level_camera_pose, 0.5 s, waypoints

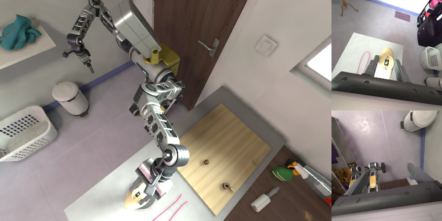R -461 865 757, 0 100 0, -66 0 75, 110. L -45 608 -6, -53 71 -48, -67 0 74, 43. Base. Camera 1827, 7 89 45, 100 -8 0
R385716439500600500434500575110 L489652249447571452433500574043 B500500500

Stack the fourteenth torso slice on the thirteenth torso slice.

L489655249448571453433500574039
